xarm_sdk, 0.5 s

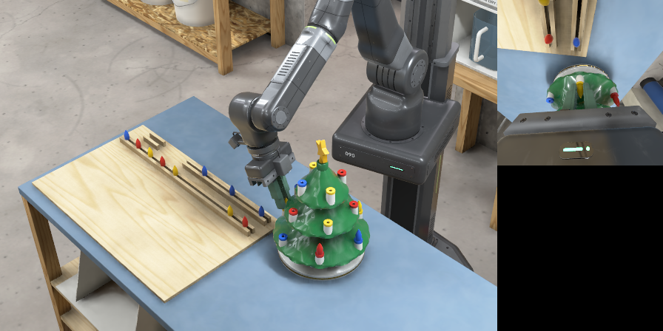R 556 -64 98, 4 34 -94, -99 12 0, 12. Base. Camera 1756 581 1298, -67 -40 -63, -49 87 -4
arm.set_servo_cartesian([556.3, -64.4, 98.1, -180.0, 20.0, -97.0])
arm.set_gripper_position(91)
base.move(0.0, 0.0, 0.0)

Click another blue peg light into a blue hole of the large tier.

arm.set_servo_cartesian([556.2, -65.7, 99.4, -180.0, 20.1, -97.0])
arm.set_gripper_position(200)
base.move(0.1, 0.0, 0.0)
